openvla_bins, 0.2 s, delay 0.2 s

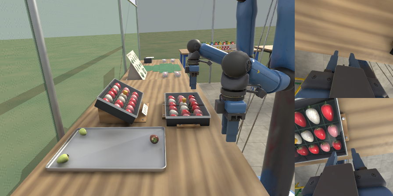R 262 -71 1139, 5 94 33, 7 -33 94, 47. L 258 115 626, 5 94 33, 7 -34 94, 36. Base. Camera 421, -5 -94 -34

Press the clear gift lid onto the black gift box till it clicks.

133 124 139 128 128 128 127 128 128 128 128 128 128 99 128 128 128
